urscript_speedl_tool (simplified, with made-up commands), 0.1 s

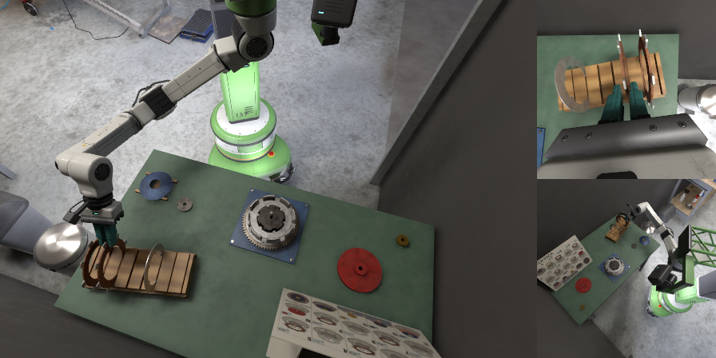R -455 810 273, -5 83 -55, -100 0 9, 16. Base. Camera 970, 1 86 51, 100 -1 0

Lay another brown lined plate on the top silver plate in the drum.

speedl(in_tool([0.003, -0.001, 0.010, 0.00, 0.00, 0.00]), a=5)
rq_move(213)
set_base([0.000, 0.000, 0.00])
